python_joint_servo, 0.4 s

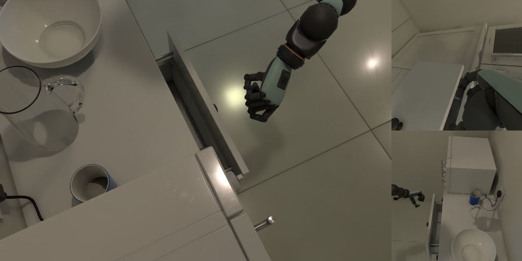R joints -84 -17 98 69 -36 -56, 261 180 247, 55 -48 -68, 56 82 -13, 29, tips 16 16 109, 24 76 109, 5 43 75, -11 40 66, -27 38 60. Torso joints 395. Base. Camera 578 406 1007, -21 -29 -93, -81 59 0
arm.servo_j([-1.465, -0.295, 1.708, 1.212, -0.621, -0.982])
arm.gripper.move(0.029)
arm.move_thumb(0.016, 0.016, 0.109)
arm.move_index(0.024, 0.076, 0.109)
arm.move_middle(0.005, 0.043, 0.075)
arm.move_ring(-0.011, 0.040, 0.066)
arm.move_little(-0.027, 0.038, 0.060)
torso.move(0.395)
base.move(0.000, 0.000, 0.000)

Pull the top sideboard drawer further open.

arm.servo_j([-1.523, -0.244, 1.512, 1.230, -0.673, -1.120])
arm.gripper.move(0.028)
arm.move_index(0.023, 0.076, 0.109)
